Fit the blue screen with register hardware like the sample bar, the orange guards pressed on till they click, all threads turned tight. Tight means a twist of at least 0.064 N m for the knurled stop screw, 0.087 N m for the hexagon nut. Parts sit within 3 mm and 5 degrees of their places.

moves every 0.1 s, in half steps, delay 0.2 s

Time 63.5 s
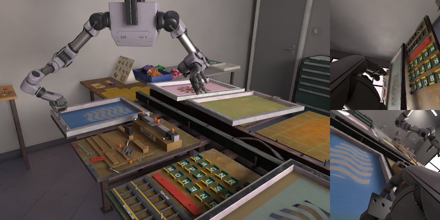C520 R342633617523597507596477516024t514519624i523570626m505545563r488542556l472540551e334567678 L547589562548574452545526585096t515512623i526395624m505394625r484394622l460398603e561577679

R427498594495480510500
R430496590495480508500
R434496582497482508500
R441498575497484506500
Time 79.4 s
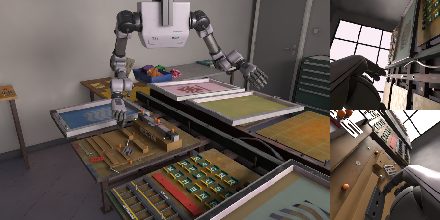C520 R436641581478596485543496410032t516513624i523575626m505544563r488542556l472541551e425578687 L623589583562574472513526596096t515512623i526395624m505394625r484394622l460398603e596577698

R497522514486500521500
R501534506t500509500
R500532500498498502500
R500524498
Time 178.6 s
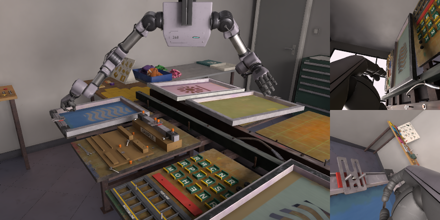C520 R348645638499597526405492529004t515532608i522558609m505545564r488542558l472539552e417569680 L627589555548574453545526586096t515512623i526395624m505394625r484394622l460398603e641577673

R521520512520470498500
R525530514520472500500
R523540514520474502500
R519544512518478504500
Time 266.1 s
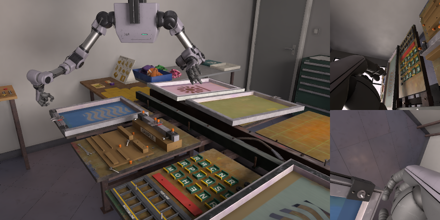C520 R309638660557564551424565502006t516532609i522561610m505544574r489540566l473537560e345576704 L546589607548574452545526585096t515512623i526395624m505394625r484394622l460398603e560577725

R511494495483444448500
R511492495478444452500
R511492495474442453500
R509494493472442459500
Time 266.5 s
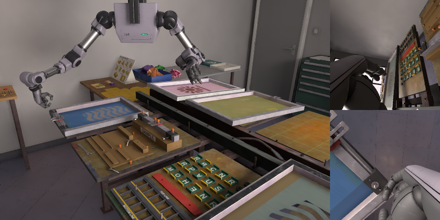C520 R311636659555547569460587472006t516532609i522561610m505544574r489540566l473537560e344572694 L546589607548574452545526585096t515512623i526395624m505394625r484394622l460398603e560577725

R509496493467440461500
R509496493465440463500
R507498495465440465500
R507500495463440466500
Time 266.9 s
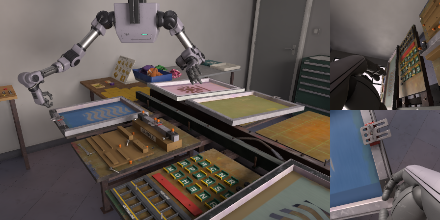C520 R312635658538549579505584446006t516532609i522561610m505544574r489540566l473537560e343570691 L546589607548574452545526585096t515512623i526395624m505394625r484394622l460398603e560577725

R507500495461438470500
R504502496460438472500
R504502496460438474500
R504502496460438474500
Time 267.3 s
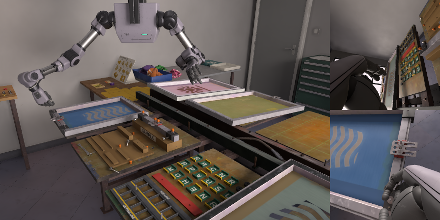C520 R313635657516564576548562438006t516532609i522561610m505544574r489540566l473537560e342569692 L546589607548574452545526585096t515512623i526395624m505394625r484394622l460398603e560577725

R506500499460436478500
R506500499460434480500
R506500501459434482500
R504502502459436482500
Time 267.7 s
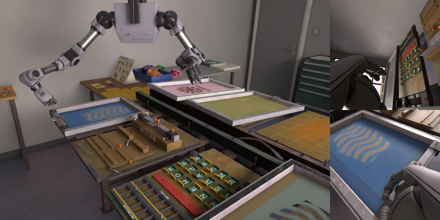C520 R313636656497582557581535454006t516532609i522561610m505544574r489540566l473537560e341570697 L546589607548574452545526585096t515512623i526395624m505394625r484394622l460398603e560577725

R504502502460436480500
R504504502458438476500
R502504500460444476500
R500506502462448476500
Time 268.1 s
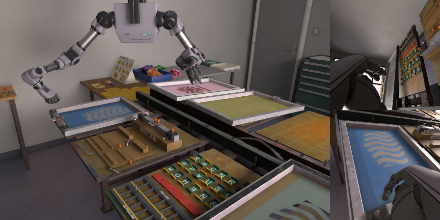C520 R314637655489595528598515489006t516532609i522561610m505544574r489540566l473537560e338570704 L546589607548574452545526585096t515512623i526395624m505394625r484394622l460398603e560577725

R502510500473462484500
R500512500481476488500
R500508500490490495500
hold
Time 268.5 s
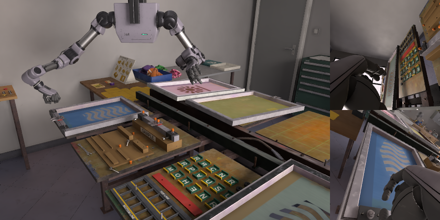C520 R314639654498600502598501520006t516532609i522561610m505544574r489540566l473537560e337569707 L546589607548574452545526585096t515512623i526395624m505394625r484394622l460398603e560577725

hold
R500518502502500500500
R500536504
R500544502
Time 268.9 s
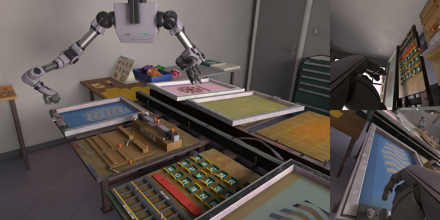C520 R314639654499600500597501522006t516532609i522561610m505544574r489540566l473537560e337569707 L546589607548574452545526585096t515512623i526395624m505394625r484394622l460398603e560577725

R498538502
R498532500
R500528500
R500518500
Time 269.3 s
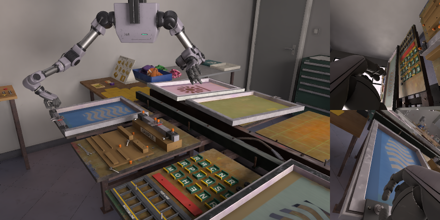C520 R314648654500600500597500522006t516532609i522561610m505544574r489540566l473537560e340571701 L546589607548574452545526585096t515512623i526395624m505394625r484394622l460398603e560577725

R500506500
hold
hold
R500500500500490500500t500501500i500498500
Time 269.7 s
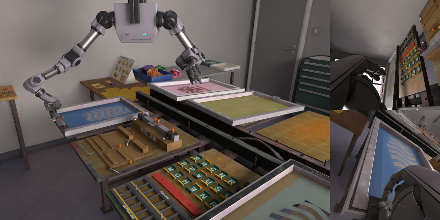C520 R314651654500600500597500522006t516532609i522561610m505544574r489540566l473537560e342571698 L546589607548574452545526585096t515512623i526395624m505394625r484394622l460398603e560577725

R500500500500484500500t500504500i500495500
Ri500495500
R500500500500508500500t500504500i500494500
R498500500500552500500t500500499i500494500
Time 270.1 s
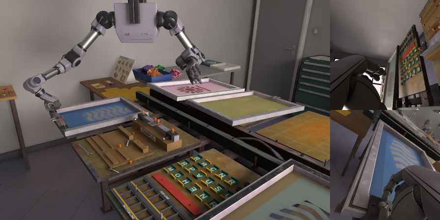C520 R314651654500600500596500529002t516534609i522558610m505544574r489540566l473537560e343572697 L546589607548574452545526585096t515512623i526395624m505394625r484394622l460398603e560577725

R496500500500596500500i500499499
R494500501500622500500t501503498i500497497m500500499r500500499l500500499
R494500499498626500500t501507497i500494496m500500497r500500497l500500497
R496498500498626498500t501508497i499492495
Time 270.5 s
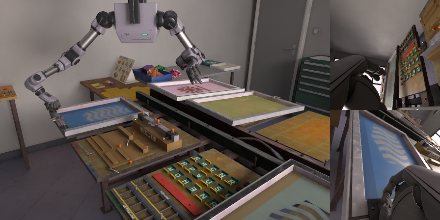C520 R314651654499600501599501485000t515534608i522555610m505544574r489540566l473537560e338571706 L546589607548574452545526585096t515512623i526395624m505394625r484394622l460398603e560577725

R496498500498622498500m500500497r500500497
R496498500498606500500i499491495m500500497r500500497l500500498
R498498500496586500500m500500497r500500497l500500498
R498500500496576502500m500500497r500500497l500500498
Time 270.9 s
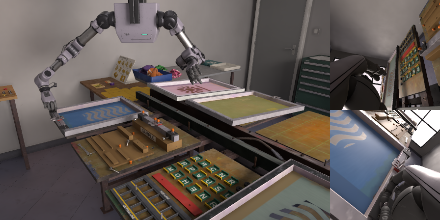C520 R313651655500600502553502415000t515536608i522555610m505544571r489540563l473537557e331562732 L546589607548574452545526585096t515512623i526395624m505394625r484394622l460398603e561577725

R498500500498570500500t502507497m500500497r500500497l500500498
R500500500498572500500
R500498500498572500500m500500497r500501498l500501498
R500498500498572502500
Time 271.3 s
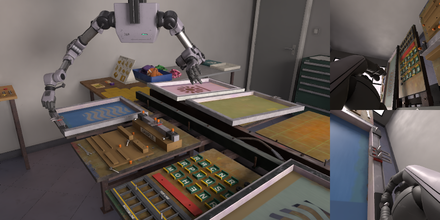C520 R313651655501600501502501400000t515536608i522555610m505544567r489540559l473537554e333562744 L546589607548574452545526585096t515512623i526395624m505394625r484394622l460398603e560577725

R500500502500582502500m500500497r500501498l500501498
R500500502500592502500
R500500502500604500500
R500500502500614500500i499491494m500501499r500502499l500501499
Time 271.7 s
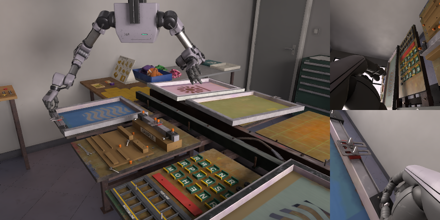C520 R313651655501600501449501414000t514537608i522555610m505544564r488541557l473538552e343570749 L546589607548574452545526585096t515512623i526395624m505394625r484394622l460398603e560577725

R500500502500624502500
R502500502502628502500
R504500502502628500500
R504500502502628500500t503507498i499490494l500501500
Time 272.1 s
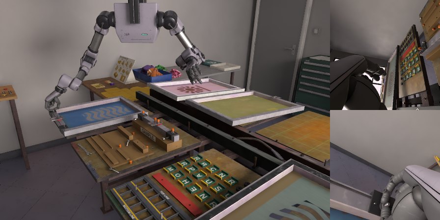C520 R313651655501600499403500477000t514537608i522555610m505545563r488543556l472539551e358583741 L546589607548574452545526585096t515512623i526395624m505394625r484394622l460398603e560577725

R506500503504604500500t502505499i499491494
R506498501504558500500t502502501i500494496m500500502r500500501l500500501
R504500502t501502499i500495496m500499503r500499503l500499502
hold
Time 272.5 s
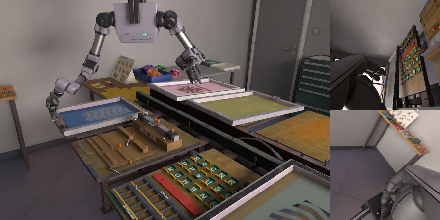C520 R313651655499600499415500553000t515538607i521554611m505545563r488543556l472540551e366590720 L546589607548574452545526585096t515512623i526395624m505394625r484394622l460398603e560577725

Rt500504498i499493496m500499502l500500502
Rt501505498m500500501l500500501
R502498502
R502500504500496500500t501501499i500498497m500500503r500499503l500499502
R499500506500476500500t500497500i500504498m500500506r500498506l500499504
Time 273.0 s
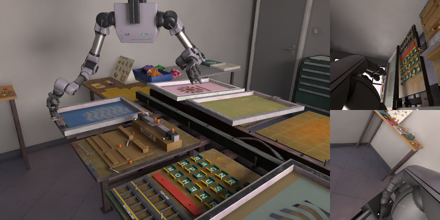C520 R314651656500600500417500555000t515538608i521554610m505544566r488542558l472539553e366590717 L546589607548574452545526585096t515512623i526395624m505394625r484394622l460398603e560577725

R497500506500438500500t500495500i501506499m500500506r500498507l500499505
R496498504500408500500t500495501i501506500m500500506l500499504
R494498501500394500500t500497501m500500503
R496498498498392500500
